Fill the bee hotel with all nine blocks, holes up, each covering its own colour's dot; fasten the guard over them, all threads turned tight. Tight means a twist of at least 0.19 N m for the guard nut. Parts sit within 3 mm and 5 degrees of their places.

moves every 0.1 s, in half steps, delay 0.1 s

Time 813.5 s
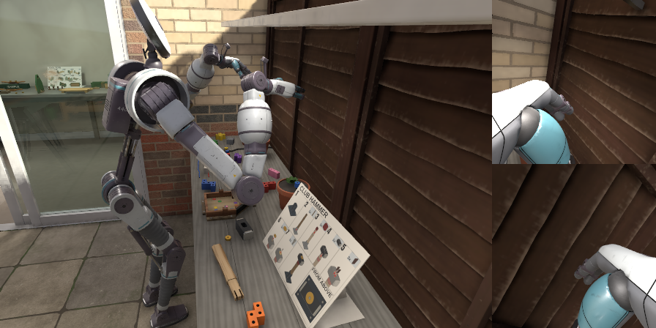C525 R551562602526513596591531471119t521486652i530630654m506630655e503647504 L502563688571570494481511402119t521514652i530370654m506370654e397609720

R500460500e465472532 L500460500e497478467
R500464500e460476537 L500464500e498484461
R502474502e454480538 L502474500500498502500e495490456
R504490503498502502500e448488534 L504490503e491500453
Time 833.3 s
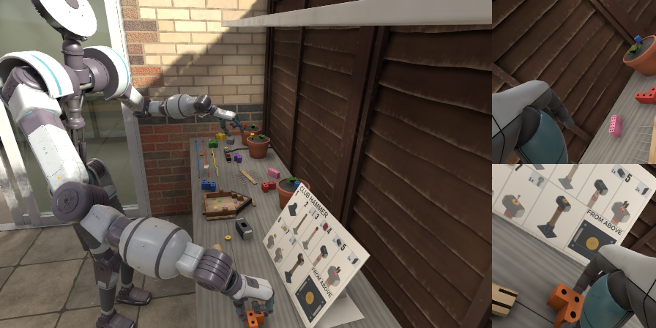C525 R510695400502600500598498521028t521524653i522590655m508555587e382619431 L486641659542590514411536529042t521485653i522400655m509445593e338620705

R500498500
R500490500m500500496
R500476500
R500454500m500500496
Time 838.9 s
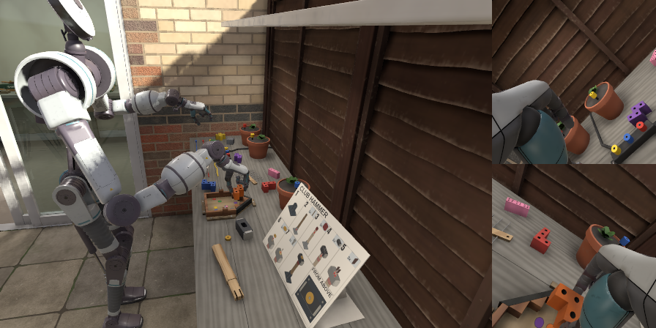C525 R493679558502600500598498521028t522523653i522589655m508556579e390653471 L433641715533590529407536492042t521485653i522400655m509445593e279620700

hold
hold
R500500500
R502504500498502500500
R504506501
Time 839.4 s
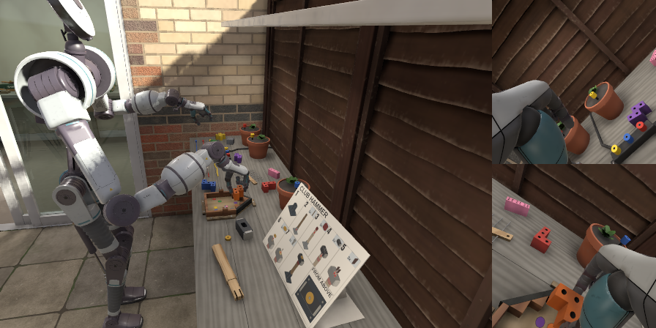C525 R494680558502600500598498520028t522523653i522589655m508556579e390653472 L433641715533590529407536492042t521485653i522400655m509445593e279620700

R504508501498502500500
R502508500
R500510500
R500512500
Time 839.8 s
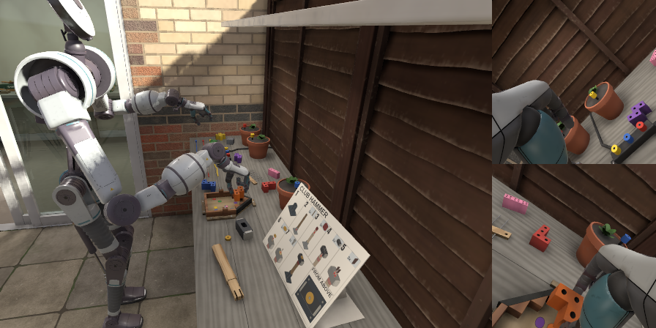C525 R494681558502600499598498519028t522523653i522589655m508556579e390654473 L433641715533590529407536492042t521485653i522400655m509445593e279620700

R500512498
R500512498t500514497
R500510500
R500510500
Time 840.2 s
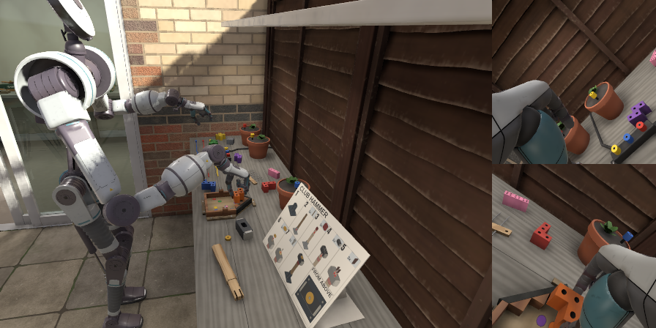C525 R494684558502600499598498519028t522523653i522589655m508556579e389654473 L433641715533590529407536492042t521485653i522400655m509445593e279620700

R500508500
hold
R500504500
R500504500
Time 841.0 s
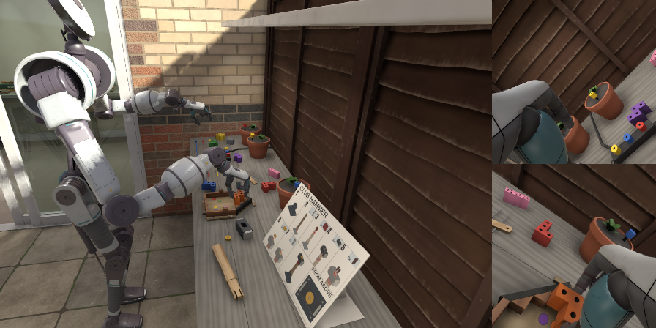C525 R494687558502600499598498519028t522523653i522589655m508556579e388655473 L433641715533590529407536492042t521485653i522400655m509445593e279620700

R500512500
R500512500
R502510500
R502508500
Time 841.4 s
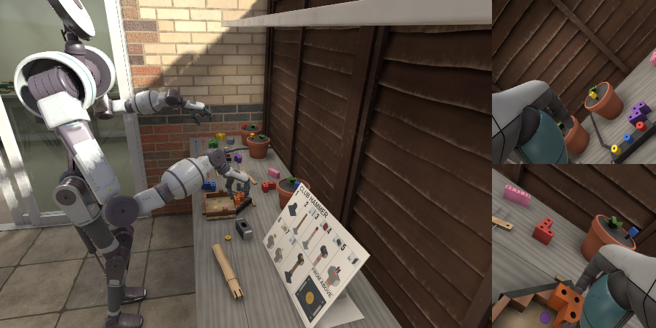C525 R494689558502600499598498519028t522523653i522589655m508556579e388655473 L433641715533590529407536492042t521485653i522400655m509445593e279620700

R500506500
hold
hold
hold
Rt500507499i501493499
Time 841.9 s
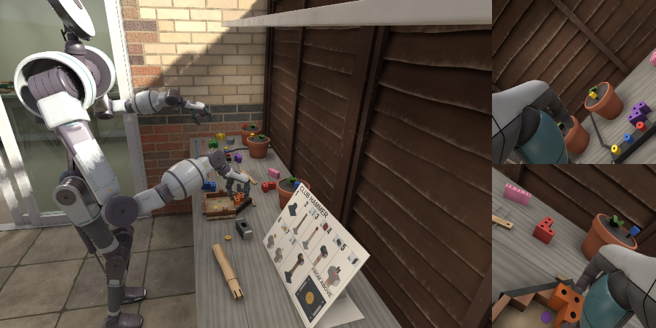C525 R494690558502600499598498519029t521523653i522589655m508556579e387655473 L433641715533590529407536492042t521485653i522400655m509445593e279620700

Rt501500500i500499500
Rt500499500i500501500
hold
R500500500t500499500i500501500
Ri500501500
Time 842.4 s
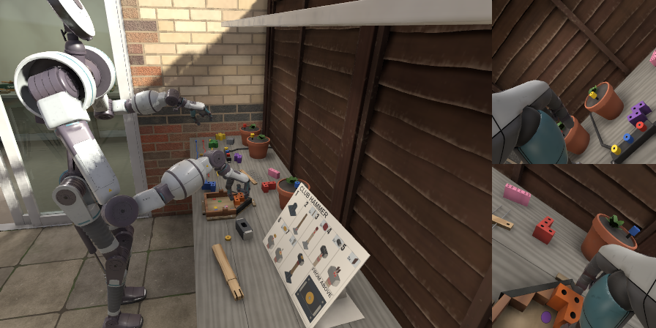C525 R494690558502600499598498519032t522521653i522591655m508556579e387655473 L433641715533590529407536492042t521485653i522400655m509445593e279620700

Rt500496500i500505500m500500501
Rt500497500m500499506
Rt500499500m500500507
Rt500501500m500500507
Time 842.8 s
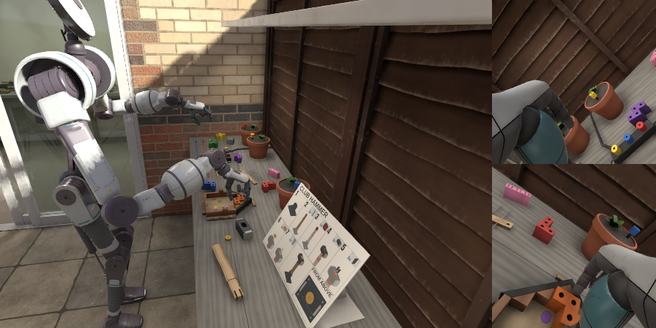C525 R494690558502600499598498519036t522519653i522596655m508555584e387655473 L433641715533590529407536492042t521485653i522400655m509445593e279620700

Rm500500507
Rm500499506
Rm500500504
Rm500500502
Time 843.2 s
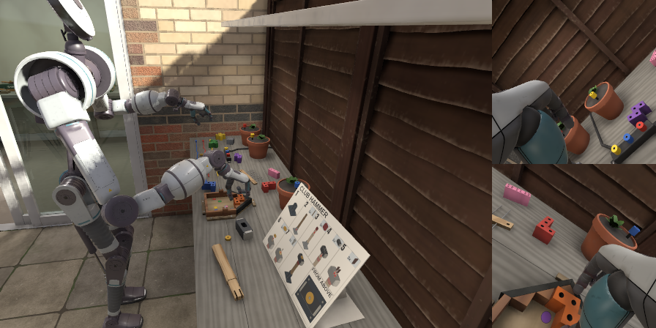C525 R494690558502600499598498519035t522519653i522596655m508554592e387655473 L433641715533590529407536492042t521485653i522400655m509445593e279620700

hold
R500494500m500500501 L501500506t501503500i500496500
R500484500 L503500515t501507500i500493500
R500464498 L505498534t500510500i500490500
R499444496498500498500e517488489 L507498555498500502500t500511500i500490500
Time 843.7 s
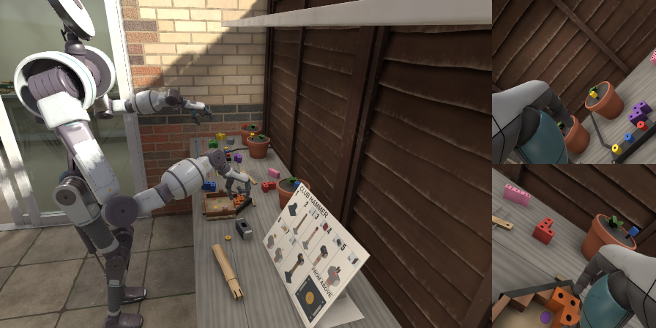C525 R494688558502600499598498519035t522519653i522596655m508554593e388655473 L434641717533590529407536492049t522489653i522394655m509445593e279618701

R498424481498502498500 L511500576495498505500t500511500i500490500
R494414460499506496500 L514500593494498507500
R490418437497510493500 L516498603492496509500
R488430418496512491500 L517496608492496511500
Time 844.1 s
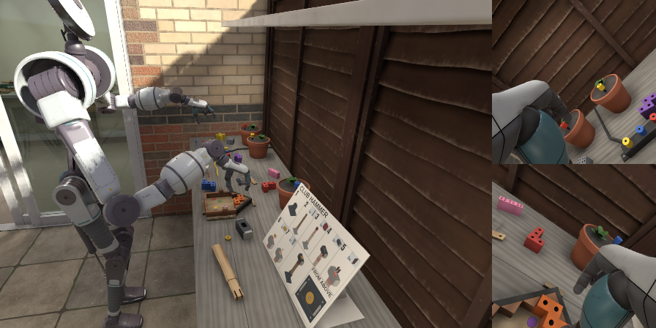C525 R494672553505600498599495516035t522519653i522596655m508554593e390652467 L436642733529592527406532490067t522502653i522383655m509445593e283607710

R487442405496514491500 L517496608492496511500
R488452398496516489500 L517496608492496511500
R487466395496516489500e462482425 L517500606494496509500
R485476393494514489500 L517502606496496509500
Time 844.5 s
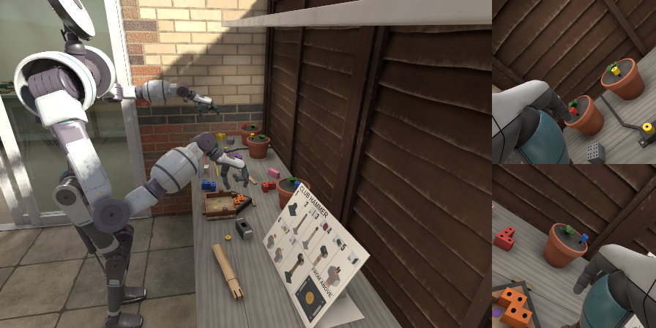C525 R491661533513599495599488507035t522519653i522596655m508554593e383649453 L439641755521595521404524486067t522502653i522383655m509445593e293593719

R485482393496514489500 L514510601496496509500e558460524
R486490399496514489500 L514518595498496510500e562500508
R487496403496514489500 L513526588500494510500e568554487
R487500402496512489500 L514544584502494511500e580576477
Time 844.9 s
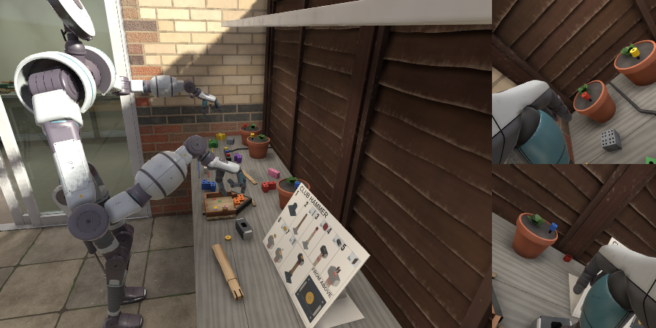C525 R489657512520598491598480497035t522519653i522596655m508554593e372645439 L442644775514597519403517483067t522502653i522383655m509445593e305592720

R485502393498514489500 L515556585503494513500
R486500389498514487500 L515568578505496513500
R484502387498514487500 L514574570507494514500
R484504389498514487500e425470446 L511586557507494514500
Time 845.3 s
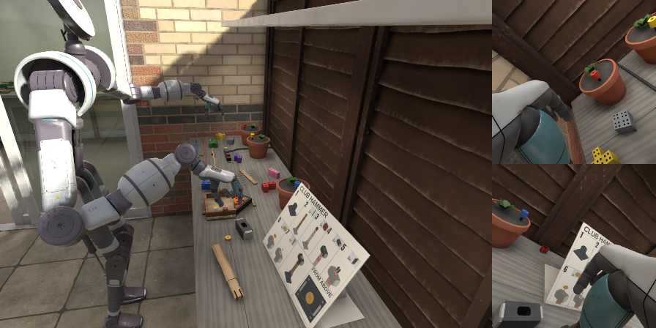C525 R486657490527595487595471488035t522519653i522596655m508554593e358640426 L444656792506598520402510480067t522502653i522383655m509445593e323601717

R484502389499514485500e426468450 L510588549508494512500
R484500389497514485500e427472459 L507588534506496509500
R484502389499514485500e427476469 L506582522505498507500
R484500389499516485500e429482479 L504566513503498505500
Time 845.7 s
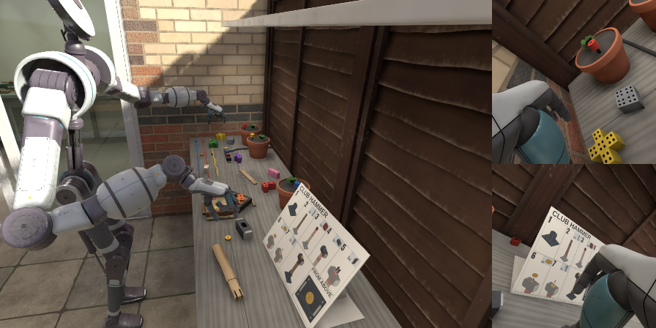C525 R483657467534592484591463480035t522519653i522596655m508554593e342634417 L446673802498597523403503477067t522502653i522383655m509445593e338606713

R485500393498514487500 L503550507
R485504403498510489500 L500538500
R488502416500508492500 L500526498
R492500431499506494500e467484489
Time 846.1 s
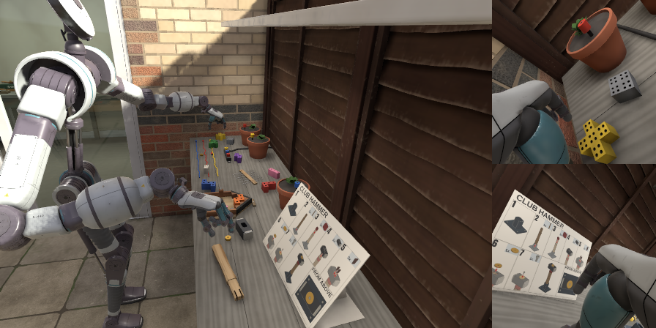C525 R481657446541589481585455473035t522519653i522596655m508554593e330631415 L446682803496597524403502477067t522502653i522383655m509445593e343608710

R493500445
R495502464 L500502500
R496502479
R500500492
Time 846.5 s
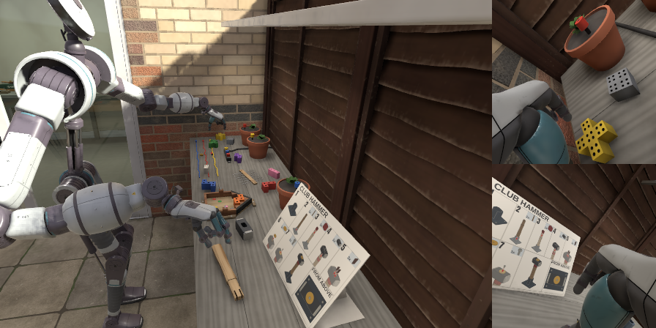C525 R479657436542588480584454471035t522519653i522596655m508554593e326627412 L446683803496597524403502477067t522502653i522383655m509445593e343608710

hold
hold
L504504499
L511510498502502500500
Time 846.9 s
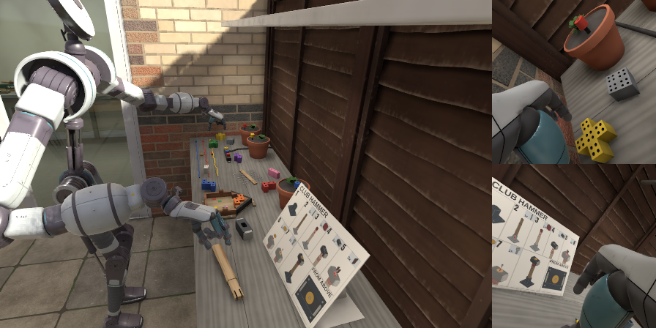C525 R479657435542588480584454471035t522519653i522596655m508554593e326627412 L446683803496597524403502477067t522502653i522383655m509445593e344608710

L521518496
L527524495500504500500t500498500i500501500
L523532497t500495500i500504500
L515536499t500496500i500503500m500500499
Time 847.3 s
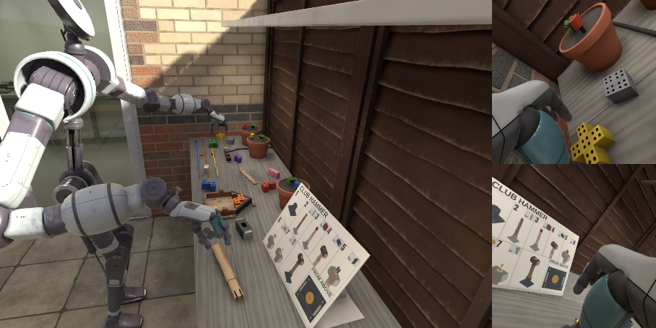C525 R479657435542588480584454471035t522519653i522596655m508554593e326627412 L451688802497597524402502479064t522500653i522385655m509445593e352608707

L506536499t500499500i500499500m500501500
L502530500t500499500i499500500m500501500
L500522500t500495500i500506500m500500499
L500514500t500499500i500500499m500499500
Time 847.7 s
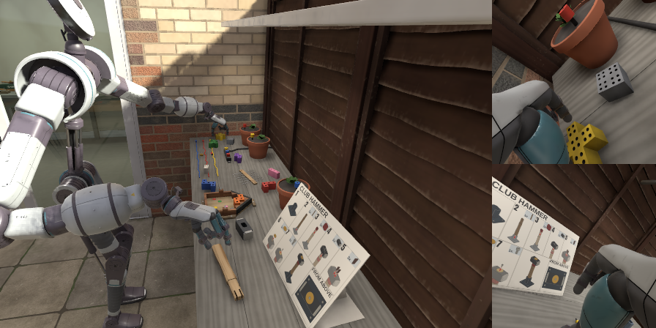C525 R479657435542588480584454471035t522519653i522596655m508554593e326627412 L452694802497597524402502479059t522497653i521387655m509446593e358607705

L500508500t499499500i501500500
Lt499502500i500498500m500500501
hold
Lt500499500i500502500
Lt500496500i500505500
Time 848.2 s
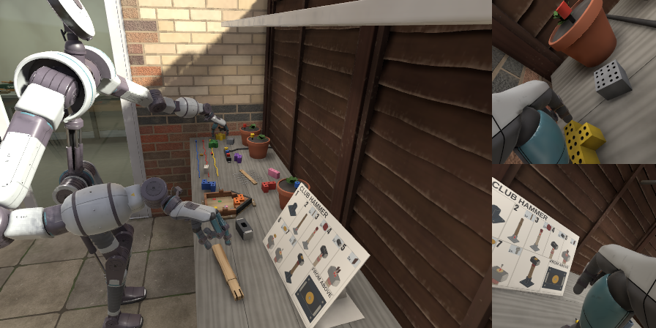C525 R479657435542588480584454471035t522519653i522596655m508554593e326627412 L452695802497597525402502479060t521497653i521387655m509446593e359607704

L500500500i500505500
Lt500496500i500505500
Lt500496500i500505500
Lt500496500i500505500
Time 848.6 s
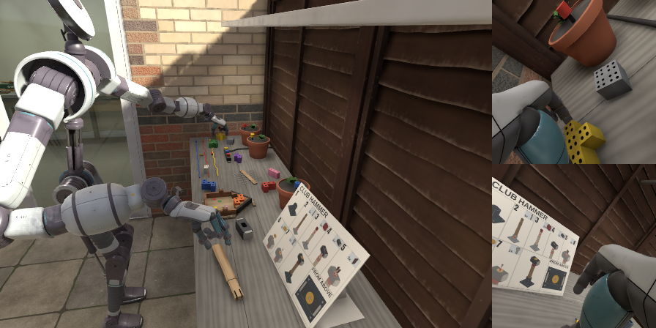C525 R479657435542588480584454471035t522519653i522596655m508554593e326627412 L452695802496597525402502479051t521492653i522394655m509446593e359607704

Lt500496500i500505500
Lt500501500i500501500
Lt500496500i500505500m500500498
Lt501490500i501510500m500501496
Lt501486500i501513500
Lm500500496
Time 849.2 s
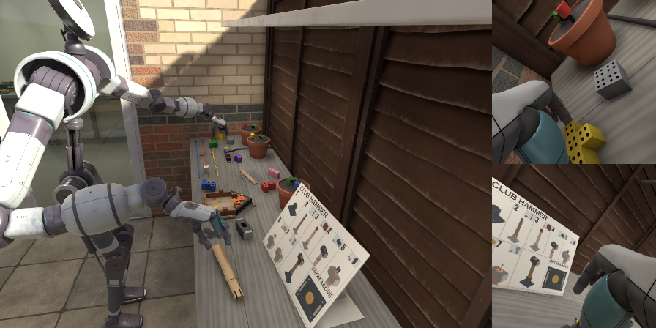C525 R479657435542588480584454471035t522519653i522596655m508554593e326627412 L452695802496597525402502479047t522489653i522397655m509446590e359607704

Lt500486499i501513499m500500496
Lm500500496
Li501514499m500500496
L500498500m500500496
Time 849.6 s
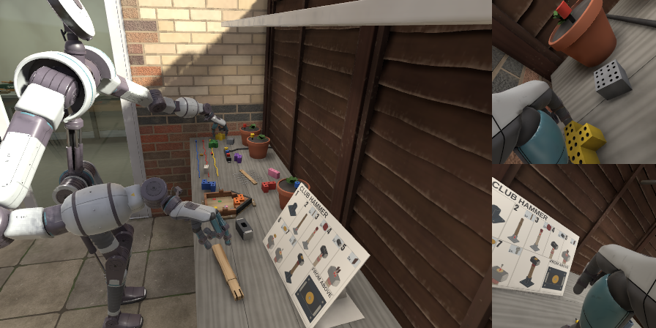C525 R479657435542588480584454471035t522519653i522596655m508554593e326627412 L452695802496597525402502479047t521489653i521397655m509446585e359607704

L500488500
L500474500m500500496
L500450500500502500500
L501428496
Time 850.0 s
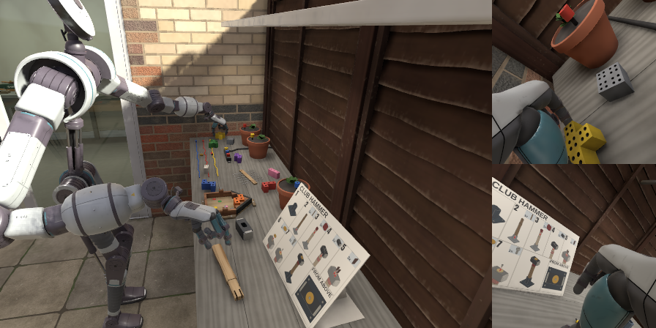C525 R479657435542588480584454471035t522519653i522596655m508554593e326627412 L452690802496597525402502479047t521489653i521397655m509446580e355608706

L500410482500502500500m500498499
L500406459500504498500
L501414433499508496500
L503426413499512494500
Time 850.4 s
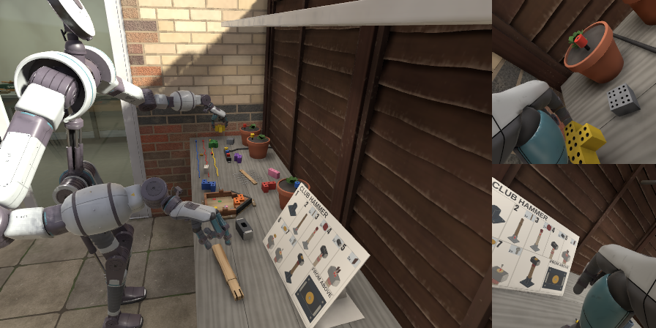C525 R479657435542588480584454471035t522519653i522596655m508554593e326627412 L452672795498597526402503482048t521489653i521397655m509444579e338607712

L504442399497518493500e412490519
L503456393497522493500
L504468391498524491500
L504478389498524489500
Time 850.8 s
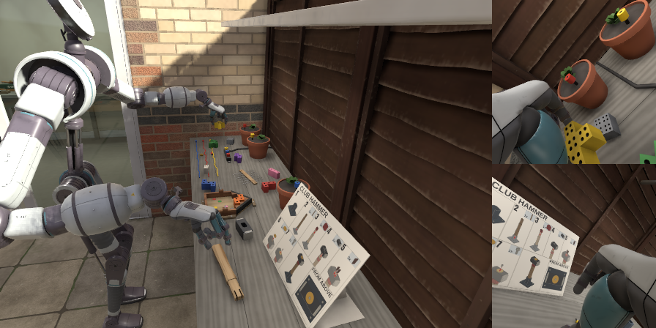C525 R479657435542588480584454471035t522519653i522596655m508554593e326627412 L453662774506596526400508496048t521489653i521397655m509444579e321606715

L504488389500524488500
L503494386500524488500
L503500384502526488500
L505500387503526486500
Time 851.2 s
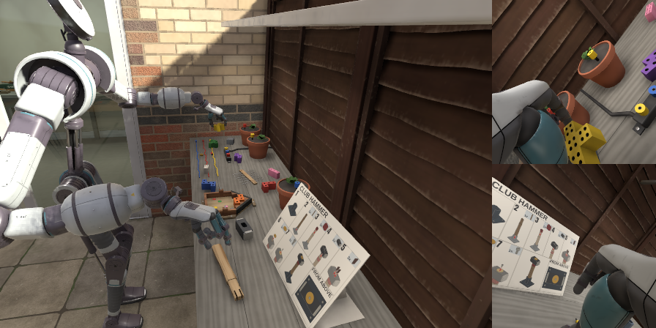C525 R479657435542588480584454471035t522519653i522596655m508554593e326627412 L454661750518595526402515513048t521489653i521397655m509444579e310606715

L505502387505526487500
L502502388504524489500
L503502386504524489500
L505502387506524489500
